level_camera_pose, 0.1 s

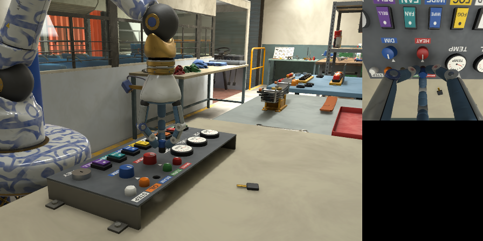R -42 216 676, 0 100 0, 85 0 53, 16, tips 0 -14 146, 13 8 146, -16 10 146. Base. Camera 322, 0 24 97, 100 -1 0
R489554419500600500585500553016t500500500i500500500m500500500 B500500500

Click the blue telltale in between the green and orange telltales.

R488556407500600500585500553001t500506497i493497497m509494496
